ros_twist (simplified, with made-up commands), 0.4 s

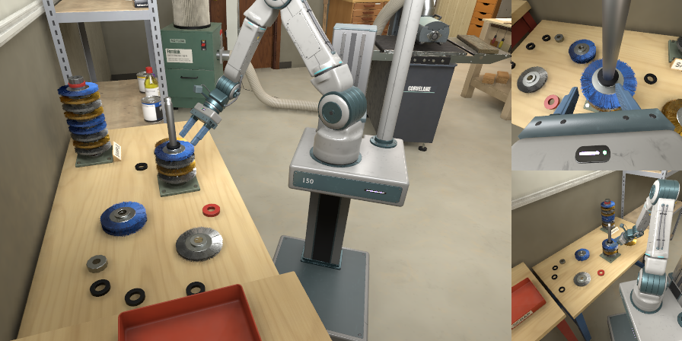R 102 -494 186, 62 -44 -65, -58 -81 0, 70. Base. Camera 1102 28 730, -82 -23 -52, -28 96 1

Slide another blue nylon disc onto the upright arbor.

twist: {linear: {x: 0.196, y: 0.053, z: -0.001}, angular: {x: 0.04, y: 0.04, z: -0.07}}
gripper: {position: 0.070}
cmd_vel: {linear: {x: 0.000, y: 0.000}, angular: {z: 0.000}}
